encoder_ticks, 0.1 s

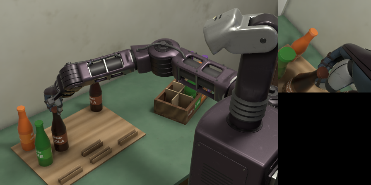R joints 94 7 -105 64 60 -63 70, 657 24 181, 6 -5 -100, 100 -3 6, 16, tips 12 23 104, 20 52 106, 5 52 105, -8 34 53, -18 33 47. Torso joints 697. Base. Camera -159 553 915, 54 -62 -58, -75 -66 1
3115,2129,854,2781,2729,1334,2850,16,12,23,104,20,52,106,5,52,105,-8,34,53,-18,33,47,697,0,0,2048

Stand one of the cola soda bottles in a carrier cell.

3162,2167,885,2831,2758,1303,2817,1,15,43,98,18,41,102,5,44,101,-8,34,51,-18,33,46,697,0,0,2048
